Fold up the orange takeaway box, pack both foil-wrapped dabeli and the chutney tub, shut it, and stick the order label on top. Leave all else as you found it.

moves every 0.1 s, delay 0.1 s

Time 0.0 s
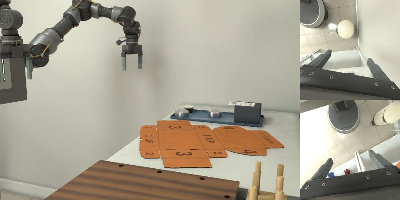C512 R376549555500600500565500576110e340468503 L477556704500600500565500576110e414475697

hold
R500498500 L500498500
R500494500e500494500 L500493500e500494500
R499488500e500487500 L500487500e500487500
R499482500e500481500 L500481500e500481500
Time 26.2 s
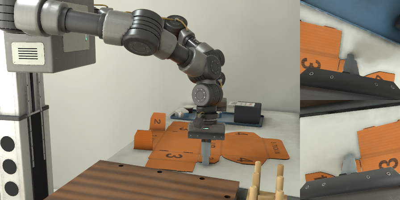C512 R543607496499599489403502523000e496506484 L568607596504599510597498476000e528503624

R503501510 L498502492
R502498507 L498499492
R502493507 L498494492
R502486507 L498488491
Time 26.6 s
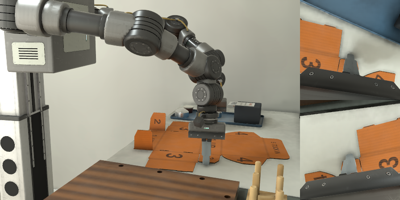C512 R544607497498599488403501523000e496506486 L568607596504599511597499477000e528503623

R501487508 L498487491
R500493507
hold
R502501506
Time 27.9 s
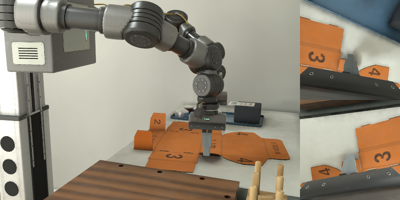C512 R544598498500600494403502524000e496498479 L567598593503600506597498478000e529496627

R505484523507500499500 L495485476493501502500
R506487524506500499500 L495488475494500502500
R507492527507500498500 L494492472493500502500
R507498530509500498500 L493497470492500502500
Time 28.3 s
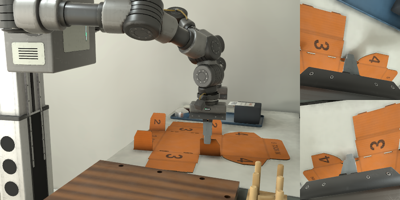C512 R546592507502600502403501523000e496495480 L565592584501600497597498477000e529493627

R507505532508500498500 L492504470492500502500
R508511532507500498500 L493511470492500502500
R507516528505500499500 L494517473494500501500
R505520522503500499500 L495520477
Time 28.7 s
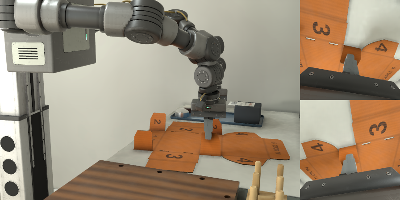C512 R549594520505599513403502524000e496499484 L562594571498599486597499477000e528497624

R503520515500500500500 L496520485501500500500
R502517509497500500500 L497517491503500499500
R501513505497500500500 L499512495503500499500
R501506502497500500500 L499507498502500499500
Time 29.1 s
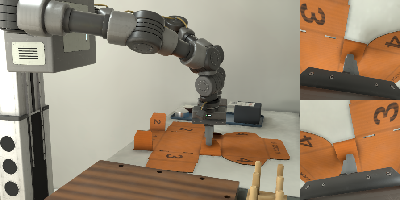C512 R551602528505599514403501524000e497506494 L560602563498599486597499477000e527504616

R500494501499500500500 L499494499500500500500
R500481500501500500500 L500480500e502483506
R498468491 L502467507499500500500
R495461482 L503462516
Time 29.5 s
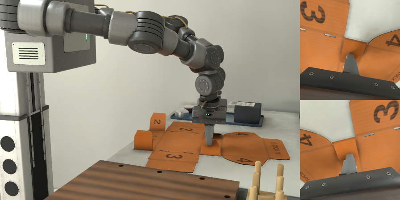C512 R551598528505599513403502523000e497502492 L560598563498599486597499477000e528498618

R493465473499500500500e499469467 L506466527502500500500
R490475466497500501500 L507475535504500499500
R481486462496500502500 L500486543504500499500
R471496461496500502500 L491496548504500500500
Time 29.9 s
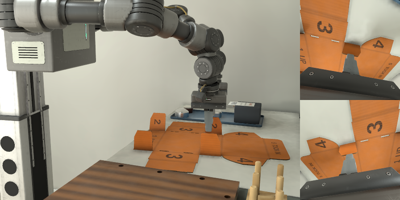C512 R548585517505599510403502524000e496492481 L562585574499599489597498477000e529490626

R466502461496500501500 L487502550504500500500
R463507461495500501500 L484508551505500499500e494497539
R463515463495500502500e486501468 L482515549506500499500e493502534
R464521466494500503500 L482521546506500500500e494505528
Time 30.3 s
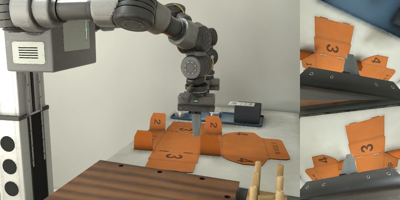C512 R534586500503600504403502524000e490490462 L558586595501600495597498477000e527488644

R465525469493500503500 L482526544507500500500e495509523
R465528471493500503500 L482527541507500499500
R468525474494500503500 L483525536507500499500
R474520479495500502500 L486520529505500500500e493518518
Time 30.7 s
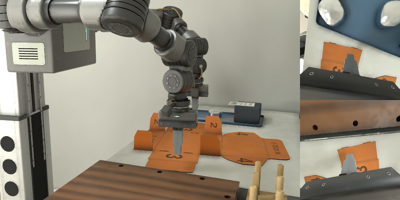C512 R517598485499600493403500524000e484495451 L549598617502600506597500477000e524493657

R486512488 L492511517503500500500e495516513
L498504507e499506503
R500500500 Le501500498
R501499501
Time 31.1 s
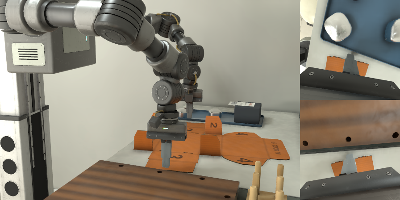C512 R512602481498599490403500523000e483497449 L546602623502599510597500477000e523497660

R500501501 L499501499
R501504501 L500504498
R503509502 L500509497
R503510502 L500510497
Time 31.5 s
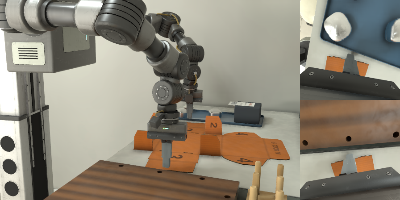C512 R512603481497599490403500524000e483498450 L546603623502599510597500477000e523498659

R501509501 L500509499
R500507501 L500507499
R500506502 L499506499
R501504506 L498504495
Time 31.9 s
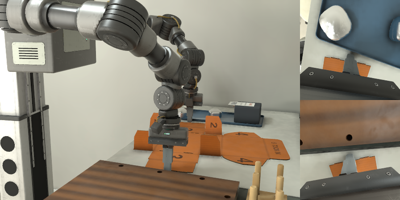C512 R513607481497599490403500523000e484500451 L546607622502599510597500477000e523500658

R501502509 L497504491
R502499508 L498501491
R501496503 L499498494
R500496500 L500497498
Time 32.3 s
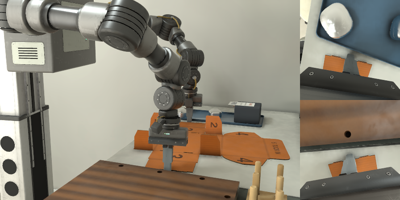C512 R513607483497599489403500524000e485501453 L546607621502599511597500477000e523500657

R499498498 L500499501
R499502498 L499503502
R500506500 L499506500
R502505505 L499504496
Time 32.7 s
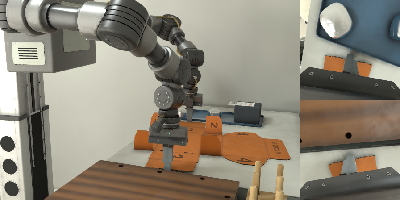C512 R513607482498599490403500523000e484501452 L546607621502599510597500477000e523501657

R503502509 L498504492
R503499509 L498501491
R502495508501499500500 L498497491
R502489508 L498491491
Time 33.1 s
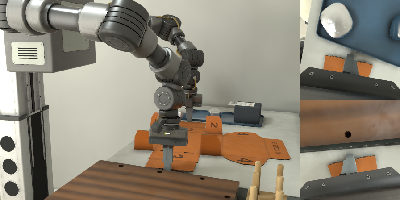C512 R513607483497599488403500524000e485501453 L546607621503599512597500477000e524501656

R502486509 L498486490
R502490509 L498490491
hold
L499500492
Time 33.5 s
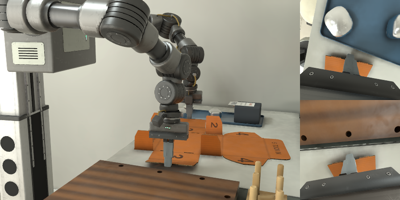C512 R513602484497599487403500523000e485498453 L545603620503599512597500477000e524498657

hold
hold
R502492510506500499500 L499492489495500501500
R503485513509500498500e496488490 L498485485492500502500
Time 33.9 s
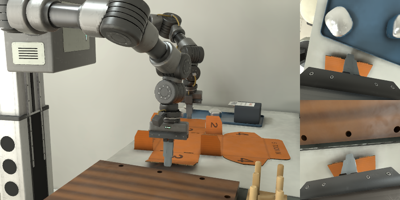C512 R513602484497599488403500523000e485498452 L545602620502599512597501477000e523498657

R504481518509500497500e495487491 L497481480490500502500e497487510
R505481523509500498500 L495481476490501502500
R507484527 L494484471
R507489527 L495489471
